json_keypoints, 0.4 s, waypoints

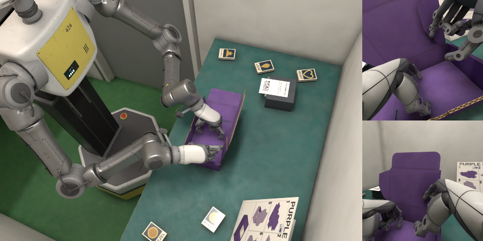R 665 -65 107, 27 62 -73, 93 3 37, 42, tips 12 10 130, 17 90 132, 7 47 80, -11 43 71. L 625 14 17, 2 -26 -96, -100 -9 0, 42, tips 12 -11 131, 16 -91 132, 7 -47 80, -11 -43 71. Base. Camera 874 -486 1188, -29 39 -87, 91 39 -13
{"right": {"points": [631.9, -139.7, 195.2, 636.0, -65.6, 96.0, 693.6, -63.9, 119.0], "thumb": [12.3, 10.4, 130.2], "index": [16.6, 90.0, 132.2], "middle": [6.6, 47.3, 80.4], "ring": [-10.7, 43.3, 71.2]}, "left": {"points": [621.9, 45.3, 132.4, 594.1, 10.9, 16.6, 655.5, 16.7, 16.6], "thumb": [12.5, -11.4, 130.6], "index": [16.0, -91.3, 131.9], "middle": [6.6, -47.1, 80.1], "ring": [-10.8, -43.5, 71.2]}, "base": [0.0, 0.0, 0.000]}

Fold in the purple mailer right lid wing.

{"right": {"points": [615.7, -147.4, 194.7, 618.8, -73.4, 95.1, 678.0, -71.6, 118.7], "thumb": [12.2, 10.2, 130.2], "index": [15.5, 94.0, 131.2], "middle": [6.6, 47.4, 80.3], "ring": [-10.7, 43.3, 71.3]}, "left": {"points": [619.1, 46.6, 121.2, 590.4, 12.4, 4.8, 657.9, 18.7, 6.0], "thumb": [11.5, -5.3, 130.6], "index": [16.0, -91.5, 131.9], "middle": [6.6, -47.1, 80.2], "ring": [-10.7, -43.5, 71.3]}}
